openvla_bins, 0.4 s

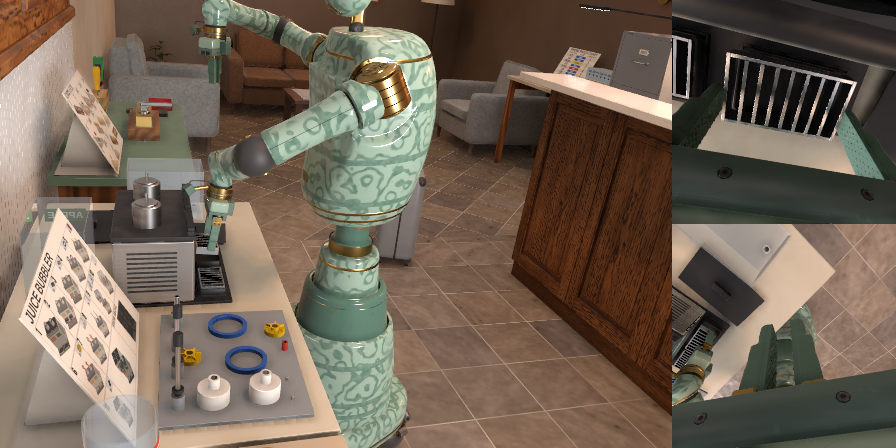R -366 -437 1818, -10 92 38, 33 -33 88, 14. L -341 38 1623, -25 92 29, -28 -35 89, 101. Base. Camera 762, 10 -92 -38

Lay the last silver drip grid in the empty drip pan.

128 128 128 128 128 128 32 127 137 132 126 128 128 211 128 128 128
